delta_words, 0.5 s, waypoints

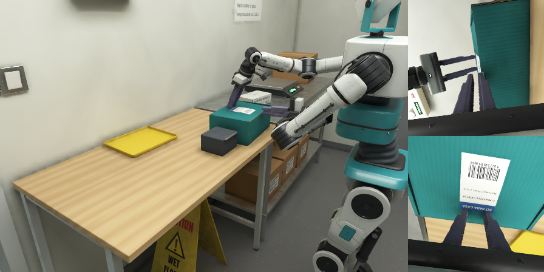R 132 406 1369, -32 93 19, -51 0 -86, 36. L 278 407 1281, -86 7 51, 6 100 -4, 10. Base. Camera 536, 0 38 92, 100 1 0

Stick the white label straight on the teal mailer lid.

R down 4 away 1 tipaway 0 L left 2 down 32 away 1 tipaway 0 B500500500
